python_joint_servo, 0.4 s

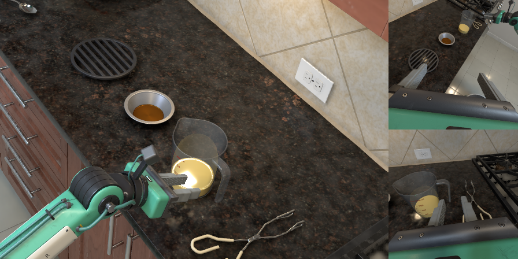R joints -3 46 15 110 35 -45 6, 617 -550 158, 92 -10 -38, -5 -99 13, 34. L joints 56 46 -37 115 -91 72 -6, 576 127 317, 29 -74 -61, -90 -42 8, 110. Torso joints 747. Camera 92 -1051 1012, 51 50 -69, 79 -60 15
right.servo_j([-0.060, 0.803, 0.267, 1.921, 0.619, -0.783, 0.109])
right.gripper.move(0.034)
left.servo_j([0.982, 0.795, -0.649, 2.011, -1.581, 1.253, -0.103])
left.gripper.move(0.110)
torso.move(0.747)

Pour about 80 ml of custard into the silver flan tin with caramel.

right.servo_j([-0.032, 0.835, 0.253, 1.863, 0.801, -0.794, 0.111])
left.servo_j([0.981, 0.795, -0.648, 2.013, -1.581, 1.253, -0.103])
